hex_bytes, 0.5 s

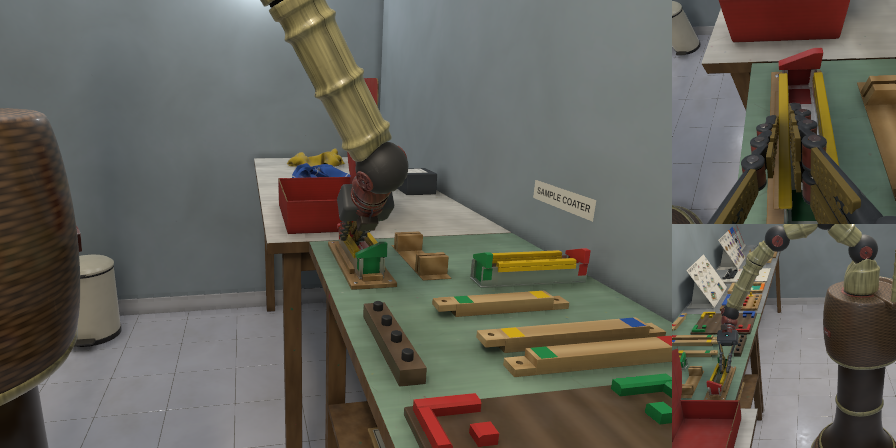R 33 301 985, -14 62 77, 98 -1 19, 11. Base. Camera 374, 0 27 96, 100 -1 0

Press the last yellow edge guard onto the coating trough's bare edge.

83B8197EF7FF801804CDC800800800
